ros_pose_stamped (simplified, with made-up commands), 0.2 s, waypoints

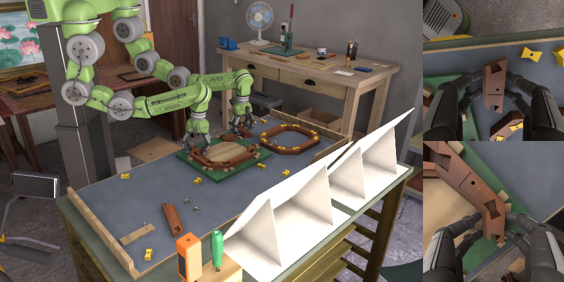R 454 -113 929, -9 -1 -100, -99 -12 9, 41, tips 18 -28 146, 18 28 146, -18 27 146, -18 -28 146. L 619 147 909, 0 1 -100, 72 69 0, 37, tips 18 26 147, 18 -27 147, -18 -27 147, -18 26 147. Base. Camera 759 -1353 1633, -17 87 -46, 98 18 -2
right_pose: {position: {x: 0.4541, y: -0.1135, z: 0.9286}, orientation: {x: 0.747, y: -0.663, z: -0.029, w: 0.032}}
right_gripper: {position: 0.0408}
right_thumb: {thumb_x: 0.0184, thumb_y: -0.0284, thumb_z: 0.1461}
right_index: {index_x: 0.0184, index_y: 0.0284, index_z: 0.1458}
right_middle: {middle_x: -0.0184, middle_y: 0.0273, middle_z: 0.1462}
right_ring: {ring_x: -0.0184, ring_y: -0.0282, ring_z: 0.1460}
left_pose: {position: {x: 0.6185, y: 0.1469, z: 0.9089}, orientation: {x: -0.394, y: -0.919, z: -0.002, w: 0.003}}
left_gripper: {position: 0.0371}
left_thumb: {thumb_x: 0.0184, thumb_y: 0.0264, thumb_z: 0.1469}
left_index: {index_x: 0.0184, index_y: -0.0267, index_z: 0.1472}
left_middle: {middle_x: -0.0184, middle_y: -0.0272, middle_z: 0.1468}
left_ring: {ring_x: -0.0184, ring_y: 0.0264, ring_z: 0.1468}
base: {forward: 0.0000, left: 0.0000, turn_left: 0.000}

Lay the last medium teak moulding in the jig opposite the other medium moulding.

right_pose: {position: {x: 0.4541, y: -0.1135, z: 0.9286}, orientation: {x: 0.746, y: -0.664, z: -0.030, w: 0.032}}
right_gripper: {position: 0.0430}
right_thumb: {thumb_x: 0.0184, thumb_y: -0.0304, thumb_z: 0.1466}
right_index: {index_x: 0.0184, index_y: 0.0305, index_z: 0.1458}
right_middle: {middle_x: -0.0184, middle_y: 0.0288, middle_z: 0.1462}
right_ring: {ring_x: -0.0184, ring_y: -0.0302, ring_z: 0.1465}
left_pose: {position: {x: 0.6185, y: 0.1469, z: 0.9089}, orientation: {x: -0.390, y: -0.921, z: 0.000, w: -0.003}}
left_gripper: {position: 0.0198}
left_thumb: {thumb_x: 0.0184, thumb_y: 0.0128, thumb_z: 0.1422}
left_index: {index_x: 0.0184, index_y: -0.0057, index_z: 0.1398}
left_middle: {middle_x: -0.0184, middle_y: -0.0073, middle_z: 0.1401}
left_ring: {ring_x: -0.0184, ring_y: 0.0070, ring_z: 0.1401}
base: {forward: -0.0002, left: 0.0000, turn_left: 0.000}
